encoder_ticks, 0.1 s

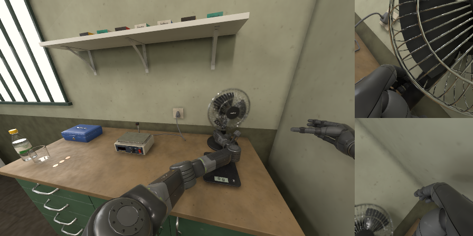R joints 103 7 -98 62 -139 11 -34, 672 174 292, 14 98 -16, 99 -14 2, 96, tips 15 -12 123, 21 106 124, 4 106 125, -13 107 122, -28 104 102. L joints 58 33 -45 52 145 67 -14, 714 533 93, 91 38 -16, 35 -92 -17, 58, tips 15 -10 124, 21 -83 125, 4 -84 125, -12 -84 122, -28 -86 109. Torso joints 277. Camera 71 81 505, 48 80 -37, 85 -53 -5
3224,2125,932,2757,462,2178,1660,96,15,-12,123,21,106,124,4,106,125,-13,107,122,-28,104,102,2713,2422,1538,2645,3693,2809,1891,58,15,-10,124,21,-83,125,4,-84,125,-12,-84,122,-28,-86,109,277

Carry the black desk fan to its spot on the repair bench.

3224,2124,931,2757,462,2178,1660,96,15,-12,123,21,106,124,4,106,125,-13,107,122,-28,104,102,2714,2422,1538,2643,3693,2808,1891,48,15,-15,124,21,-78,125,4,-79,125,-12,-79,122,-28,-82,109,277
